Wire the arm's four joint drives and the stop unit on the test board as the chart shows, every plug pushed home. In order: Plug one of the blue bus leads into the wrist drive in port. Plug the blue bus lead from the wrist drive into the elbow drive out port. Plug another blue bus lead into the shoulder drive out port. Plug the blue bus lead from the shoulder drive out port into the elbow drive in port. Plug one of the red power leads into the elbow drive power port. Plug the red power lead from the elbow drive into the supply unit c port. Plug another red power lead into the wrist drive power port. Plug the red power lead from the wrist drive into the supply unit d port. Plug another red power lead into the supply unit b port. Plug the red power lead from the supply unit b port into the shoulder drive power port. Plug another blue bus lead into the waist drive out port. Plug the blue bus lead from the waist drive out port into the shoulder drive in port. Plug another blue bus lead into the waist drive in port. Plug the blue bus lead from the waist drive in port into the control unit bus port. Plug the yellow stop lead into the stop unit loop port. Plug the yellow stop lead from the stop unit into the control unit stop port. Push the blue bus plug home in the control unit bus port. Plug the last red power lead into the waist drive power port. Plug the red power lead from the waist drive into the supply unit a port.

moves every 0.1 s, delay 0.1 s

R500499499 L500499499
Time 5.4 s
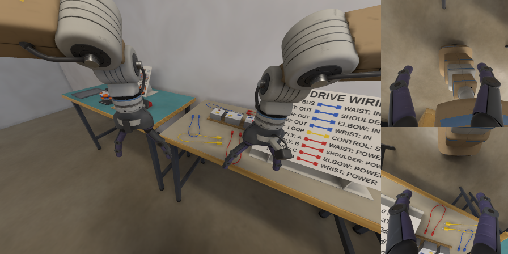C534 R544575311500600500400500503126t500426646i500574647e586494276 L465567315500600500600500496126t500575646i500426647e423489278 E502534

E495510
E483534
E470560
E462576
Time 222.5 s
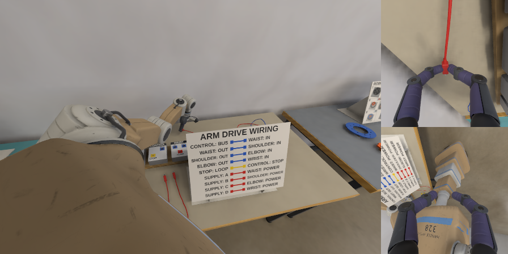C544 R605561219461591514508519402028t500477646i500522646e605498160 L484649403481597511478507403006t500513644i500491644e466587336 E550544

L508485504514471478500
L508491504514468478500
L510493504514466479500
L513493503515466481500
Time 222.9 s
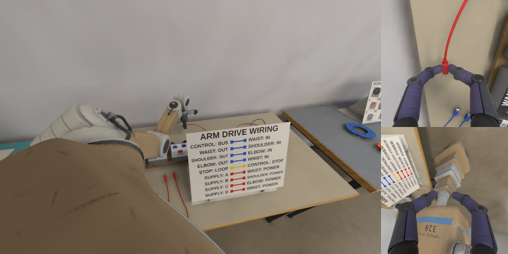C544 R605561219461591514508519402028t500477646i500522646e605498160 L489643406503596528527526407006t500513644i500491644e465596327 E550544

L514492502516466482500
L514487501520469481500
L514481499524473480500
L510473492528482479500
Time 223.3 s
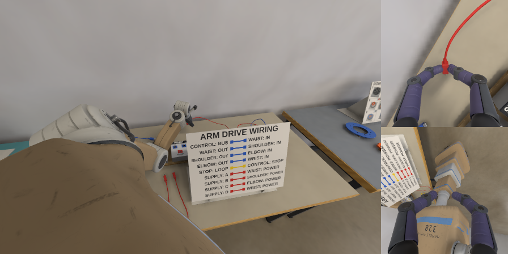C544 R605561219461591514508519402028t500477646i500522646e605498160 L495639408509583555574532440006t500513644i500491644e463603316 E550544

L506467483531492478500
L503466469529506481500e469516440
L505467456525516484500e456508441
L511473447519522487500e450498452
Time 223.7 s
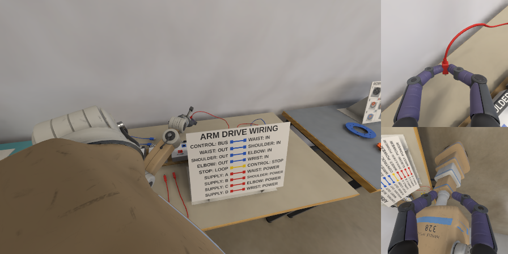C544 R605561219461591514508519402028t500477646i500522646e605498161 L498626401523553582586527458006t500513644i500491644e452611296 E550544

L516484444511525489500
L520499445504527488500
L521513444498529486500
L517521450493526487500
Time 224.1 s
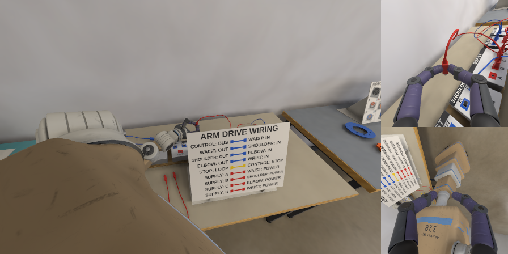C544 R605561220461591514508519402028t500477646i500522646e605498161 L506618379558530576574521436006t500513644i500491644e432608280 E550544

L511524458491521490500
L506524472493515494500
L502523483496509497500
L500514493498504499500
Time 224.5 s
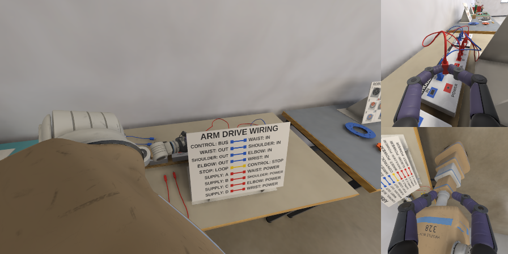C544 R605561220461591514508519402028t500477646i500522646e605498161 L513629360582526551552502415006t500513644i500491644e422604279 E550544

hold
L500500499500501500500
L499499499
hold
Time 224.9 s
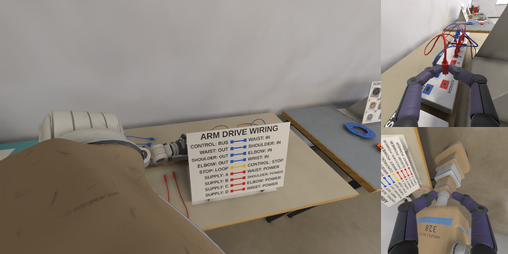C544 R605561220461591514508519402028t500477646i500522646e605498161 L513631358583526549550501414006t500513644i500491644e422604280 E550544

hold
hold
hold
hold
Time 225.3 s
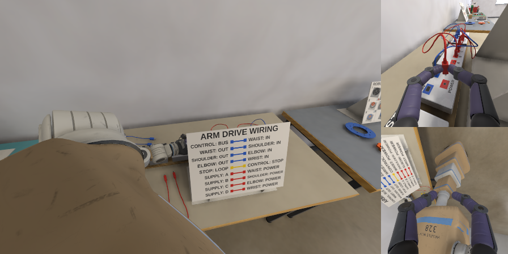C544 R605561220461591514508519402028t500477646i500522646e605498161 L513631358583526549550501414006t500513644i500491644e421603280 E550544

hold
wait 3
Lt500470481i500539472
hold
hold
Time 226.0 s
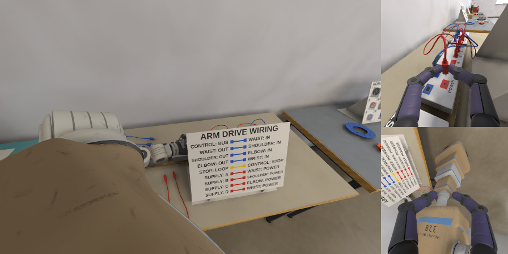C544 R605561220461591514508519402028t500477646i500522646e605498161 L513631358583526549550501413006t500513644i500491644e421603280 E550544

hold
L499507501
L499515502500500499500
L499516502
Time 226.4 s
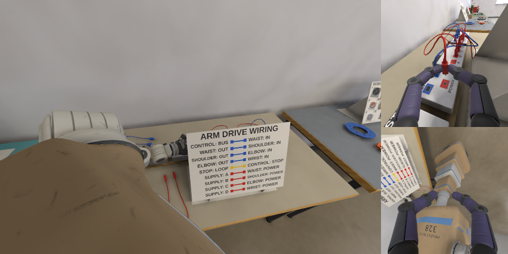C544 R605561220461591514508519402028t500477646i500522646e605498161 L513633359583526549550501413006t500513644i500491644e422604280 E550544

L498513501500500499500
L498509500
L499506500
L500505500
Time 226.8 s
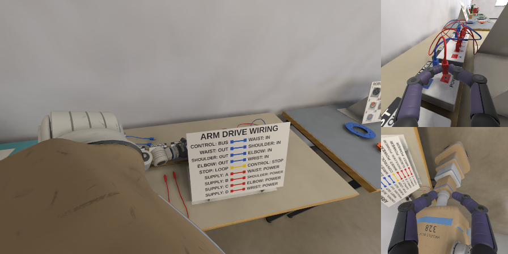C544 R605561220461591514508519402028t500477646i500522646e605498161 L512639359584525549550500413006t500513644i500491644e423605281 E550544

L499505499
L499504499
L499504500
L499504500
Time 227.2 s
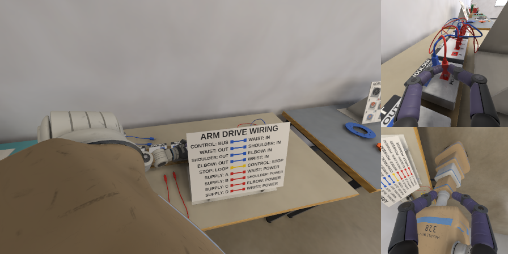C544 R605561220461591514508519402028t500477646i500522646e605498161 L513641359584524549550500413006t500513644i500490644e424605281 E550544

hold
hold
hold
L500505500
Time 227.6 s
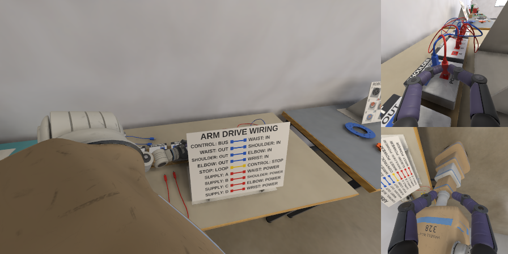C544 R605561220461591515508519402028t500477646i500522646e605498162 L513642360584524549550501413006t500513644i500490644e425605282 E550544

L501508501
L502509501
L501510501
L500509500t500471483i500541470
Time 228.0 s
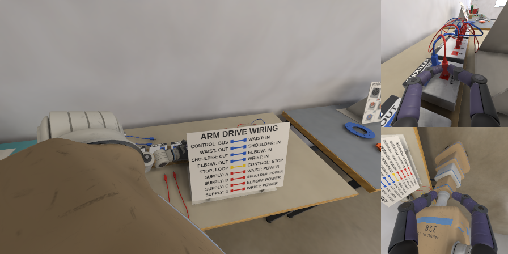C544 R605561220461591515508519402028t500477646i500522646e605498162 L514642360584523549550501413006t500513643i500490644e426606283 E550544

L499509499
L498509498
L498507499
L499503499
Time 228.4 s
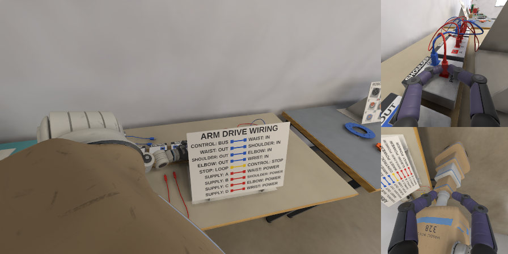C544 R605561220461591515508519402028t500477646i500522646e605498162 L513643360584524549550501414006t500513644i500490644e426606282 E550544

L499501500
hold
hold
hold
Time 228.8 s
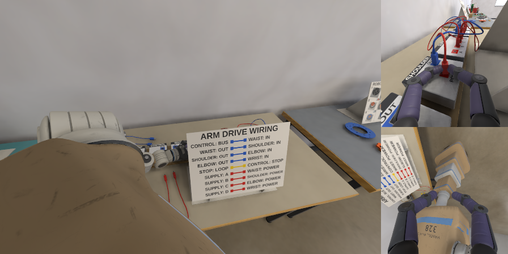C544 R605561220461591514508519402028t500477646i500522646e605498162 L513643360584524549550501413006t500513644i500491644e425605282 E550544

L499499500
L499498500
L499498500
Lt500477488i500533480
L499499500t500492497i500512495
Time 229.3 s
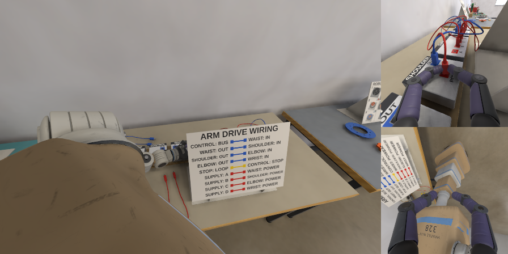C544 R605561220461591514508519402028t500477646i500522646e605498161 L513643359584525549550500413006t500513644i500490644e425605282 E550544

L499500500t500501500i500499500
Lt500503500i500497500
Lt500503500i500497500
L497498498
L492495495
